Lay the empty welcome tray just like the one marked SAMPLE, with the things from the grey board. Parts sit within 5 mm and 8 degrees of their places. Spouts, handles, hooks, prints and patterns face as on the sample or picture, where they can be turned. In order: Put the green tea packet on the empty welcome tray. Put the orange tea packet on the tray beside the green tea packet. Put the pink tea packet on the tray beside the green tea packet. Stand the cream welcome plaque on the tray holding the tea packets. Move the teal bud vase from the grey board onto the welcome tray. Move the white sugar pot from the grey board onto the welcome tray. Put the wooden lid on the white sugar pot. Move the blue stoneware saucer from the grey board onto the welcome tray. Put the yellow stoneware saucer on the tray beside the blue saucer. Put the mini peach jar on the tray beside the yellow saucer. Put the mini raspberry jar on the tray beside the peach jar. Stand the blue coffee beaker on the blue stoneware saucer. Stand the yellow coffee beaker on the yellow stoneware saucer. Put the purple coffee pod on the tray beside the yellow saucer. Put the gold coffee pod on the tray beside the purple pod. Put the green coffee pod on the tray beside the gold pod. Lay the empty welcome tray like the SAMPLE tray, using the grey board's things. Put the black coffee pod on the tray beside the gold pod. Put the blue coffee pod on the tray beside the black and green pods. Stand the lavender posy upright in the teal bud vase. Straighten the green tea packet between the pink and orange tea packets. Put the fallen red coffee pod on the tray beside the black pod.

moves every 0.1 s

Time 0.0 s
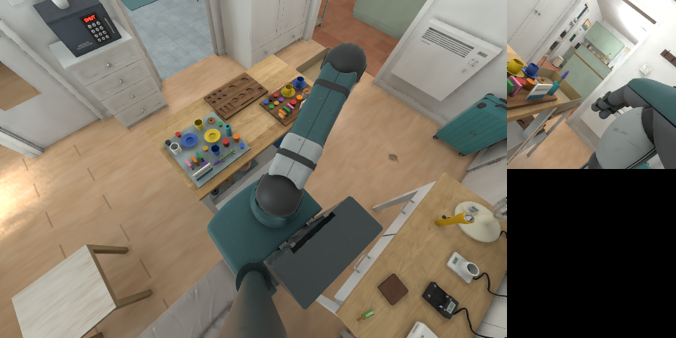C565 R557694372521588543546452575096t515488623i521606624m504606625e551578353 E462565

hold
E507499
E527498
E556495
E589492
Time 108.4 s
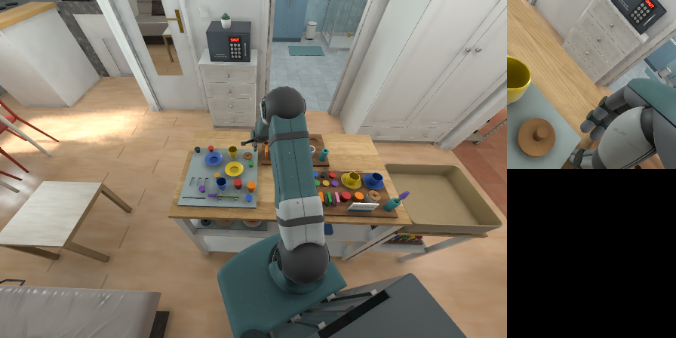C553 R497689430500600502485498599023t515528624i521566625m504566625e513568346 E476553

R471517498500494500500
R485517499
R495511499
hold
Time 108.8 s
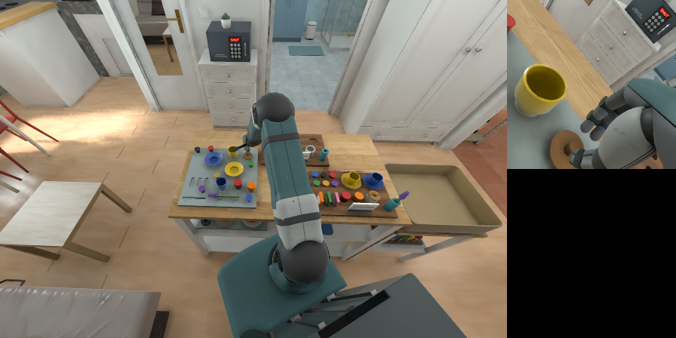C553 R489695429500600501480499598023t515528624i521566625m504566625e509573348 E476553

hold
R500506500
R500512501
R499516501
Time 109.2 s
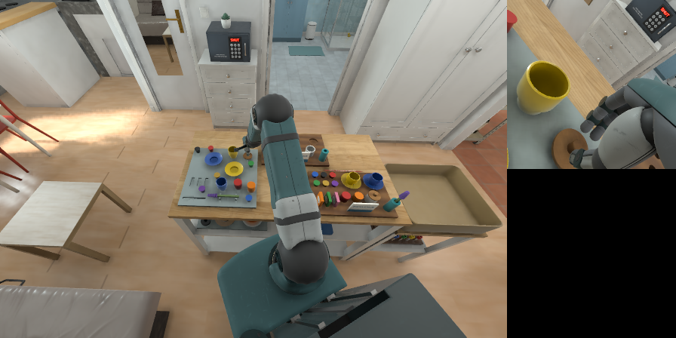C553 R488697429500600502480498598023t515528624i521566625m504566625e509575349 E476553

R500514500
R500509500
hold
hold
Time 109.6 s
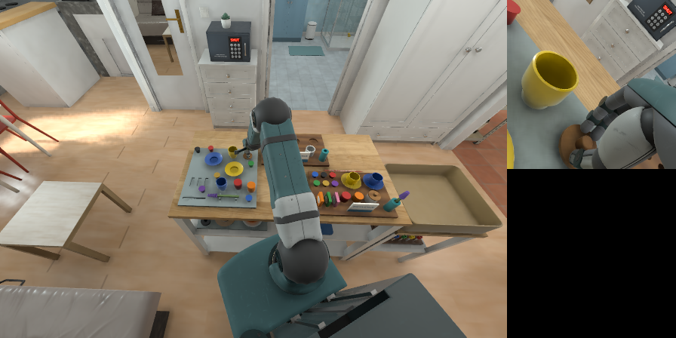C553 R488701429499600502480498598023t515528624i521566625m504566625e509578351 E476553

Rt500505500i500495500m500496500
hold
Rt500505500i500495500m500496500
Rt500505500i500495500m500496500
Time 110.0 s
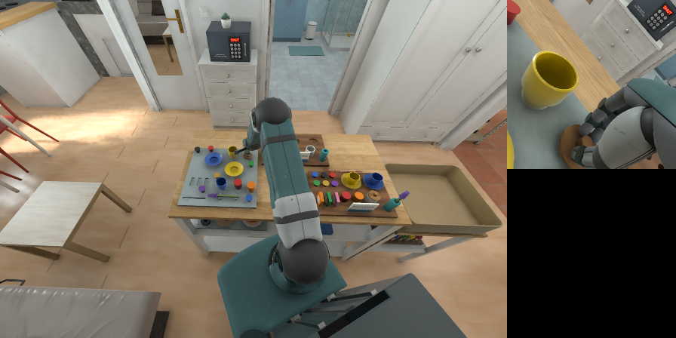C553 R488701429499600502480498598014t516532624i521561625m504562625e509578351 E476553

Rt500504500i500495500m500496500
Rt500505500i500495500m500496500
Rt500499499i500500499m500495500
Rt500502499i500497499m499500500
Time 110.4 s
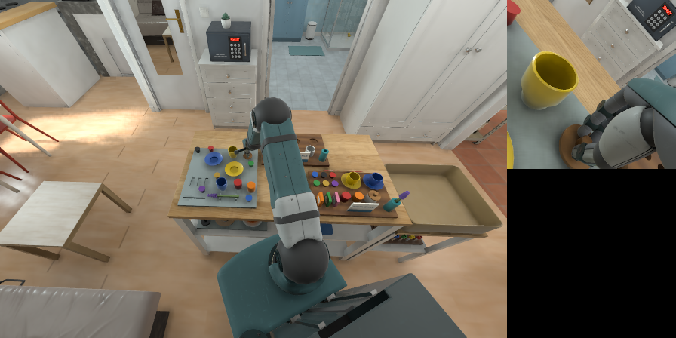C553 R488701430499600502480498598010t515534625i521558626m504558625e509578351 E476553

Rt500507498i499495498m500500499
hold
Rt500506499
Ri500496499m500499500
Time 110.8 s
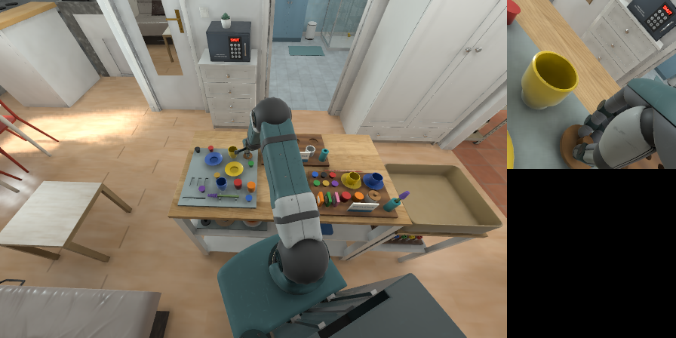C553 R488701429499600502480498598009t515535625i521558625m504559625e509578351 E476553

hold
hold
R500493500
R501483500
R504470500
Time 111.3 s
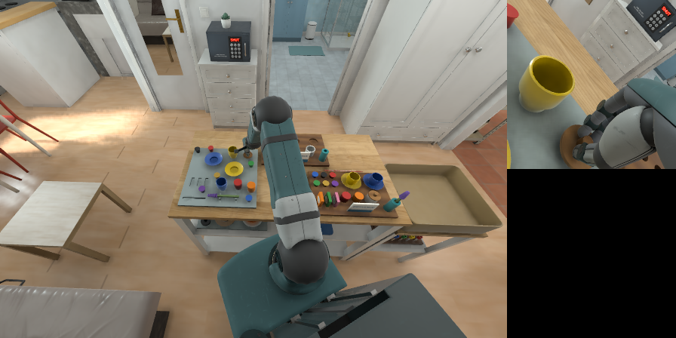C553 R488698429499600502480498598009t515535625i521558626m504559625e509576349 E476553

R510461500500501500500
R523460501500504500500
R536467502500507500500
R548481503500509500500
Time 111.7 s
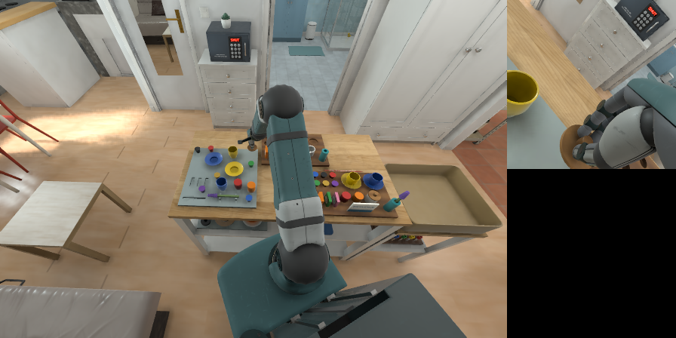C553 R497683430500600502485498599009t515535625i521558626m504559625e514565344 E476553

R554494504499510500500
R557501504500510500500t502505499m500498499
R558503504500510500500t502506498
R558504503500510500500
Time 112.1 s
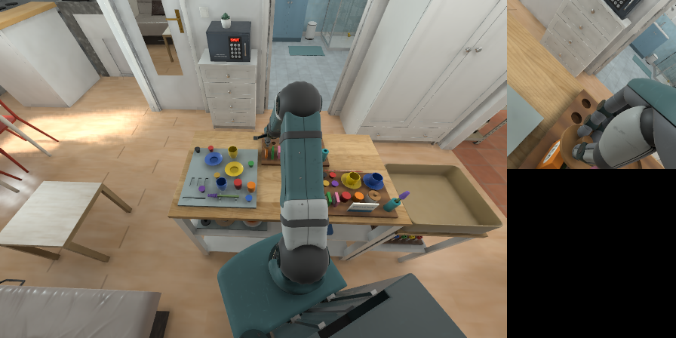C553 R519682431500600502499498600008t515535625i521558626m504559625e523564343 E476553

R558504504500510500500t501506498
R558504504500510500500
R558504503500510500500i499495499
R558505503500510500500
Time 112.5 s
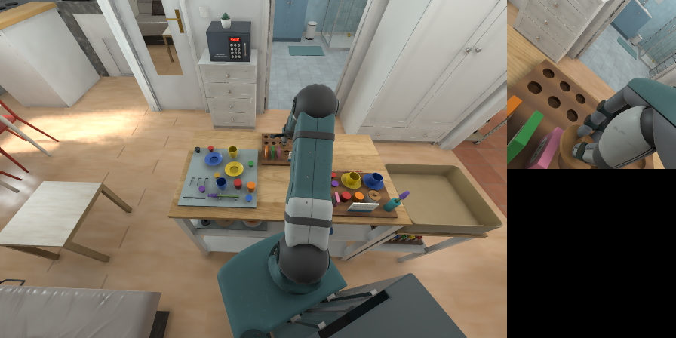C553 R542684433500600502514498599008t516535624i521558626m504559625e533566344 E476553

R558504503500509499500
R558504503500509499500
R557504503500509500500
R552503503500509500500
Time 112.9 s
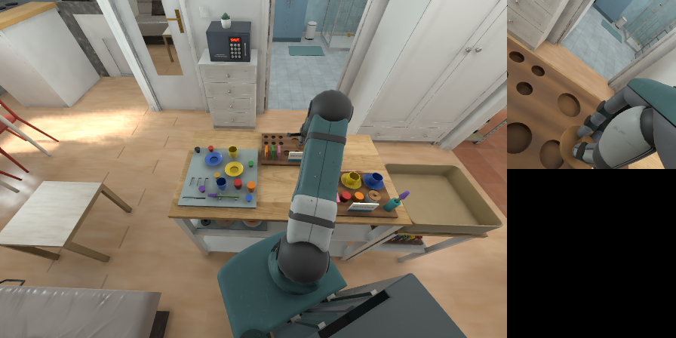C553 R564686434500600501527498596008t516535624i521558626m504559625e543570345 E476553

R544504502500507500500
R530505501500504499500
R516506500500502499500
R506504500
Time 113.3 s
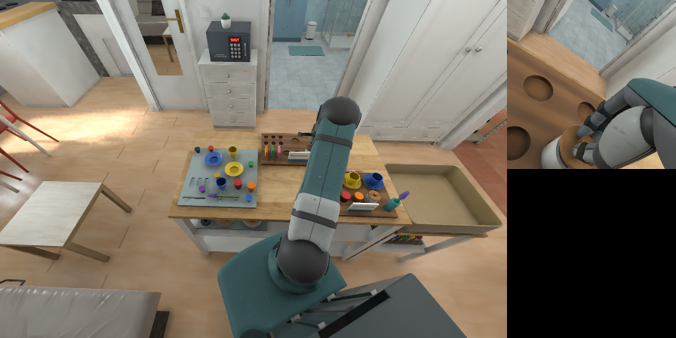C553 R577688435501600501534499594008t516535624i521558626m504559625e549574346 E476553

hold
hold
hold
R500500500501501500500t499505499i500495498
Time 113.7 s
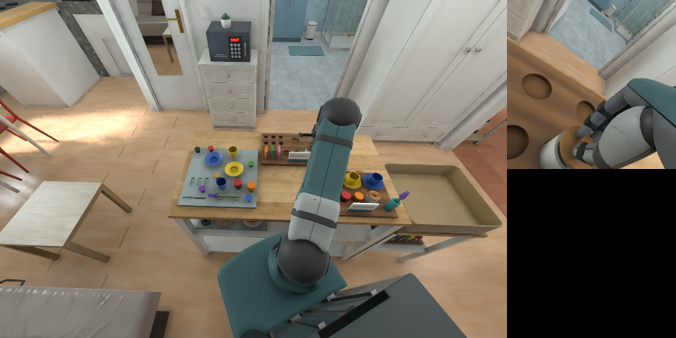C553 R578688435501600501534498594008t516535624i521558626m504559625e550575346 E476553

R500500499502502501500
R500501499503503501500
R501501499504504502500
R500501499503504502500t501507498i500497499
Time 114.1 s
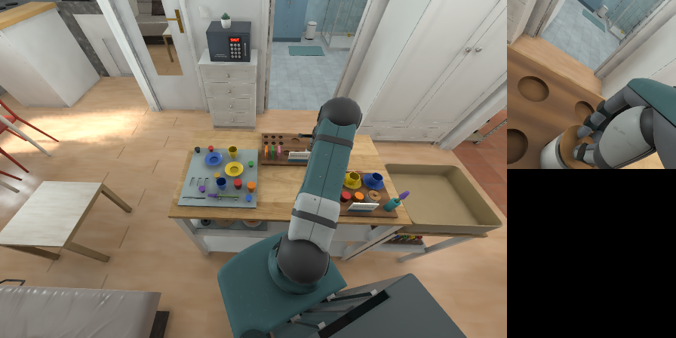C553 R578689435499600506538495592008t514535625i521557626m504559625e550575346 E476553

R500501499503503501500
R500503500
R500506500
R500508500
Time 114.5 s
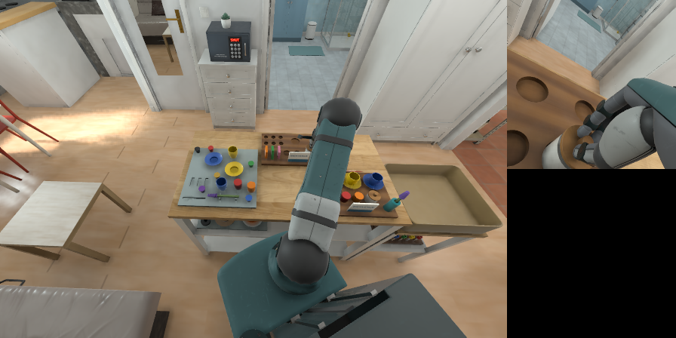C553 R578691435498600508540493591008t514535624i522557626m504559625e550575346 E476553

R500507500
R500504500500500500500
Rt502506499i499496499m501497499
hold
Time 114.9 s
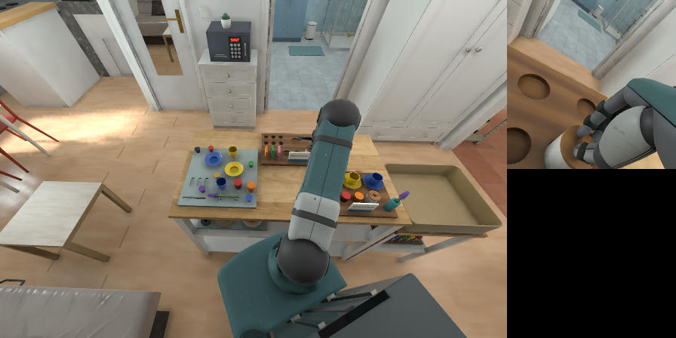C553 R578692435498600508540493591008t515536625i521557626m504559625e550576347 E476553

hold
Rt500503499i500498499m500499499
Rt499500500i501500500m499500500
Rt499498500i500502500m499502500
